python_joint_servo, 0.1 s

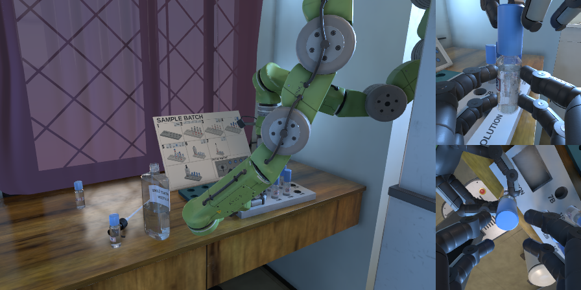R joints -49 -9 40 76 52 -137 135, 338 100 926, -1 -1 -100, 83 -56 0, 34, tips 18 -26 147, 18 25 146, -18 24 146, -18 -25 147. L joints 42 -5 13 38 124 -133 3, 346 123 849, 35 -94 0, -94 -35 0, 20, tips 18 18 145, 18 -18 146, -18 -18 146, -18 18 146. Torso joints 830. Base. Camera -347 646 1206, 85 -47 -25, -48 -88 1
right.servo_j([-0.856, -0.151, 0.690, 1.324, 0.901, -2.385, 2.351])
right.gripper.move(0.034)
right.move_thumb(0.018, -0.026, 0.147)
right.move_index(0.018, 0.025, 0.146)
right.move_middle(-0.018, 0.024, 0.146)
right.move_ring(-0.018, -0.025, 0.147)
left.servo_j([0.733, -0.094, 0.233, 0.666, 2.166, -2.327, 0.056])
left.gripper.move(0.020)
left.move_thumb(0.018, 0.018, 0.145)
left.move_index(0.018, -0.018, 0.146)
left.move_middle(-0.018, -0.018, 0.146)
left.move_ring(-0.018, 0.018, 0.146)
torso.move(0.830)
base.move(0.000, 0.000, 0.000)

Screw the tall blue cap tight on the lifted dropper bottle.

right.servo_j([-0.835, -0.099, 0.613, 1.367, 0.922, -2.421, 1.844])
right.gripper.move(0.035)
right.move_thumb(0.018, -0.025, 0.147)
right.move_index(0.018, 0.026, 0.147)
left.servo_j([0.733, -0.103, 0.249, 0.660, 2.167, -2.328, 0.058])
left.gripper.move(0.005)
left.move_thumb(0.018, 0.004, 0.139)
left.move_index(0.018, 0.003, 0.138)
left.move_middle(-0.018, 0.002, 0.137)
left.move_ring(-0.018, -0.002, 0.138)
torso.move(0.829)
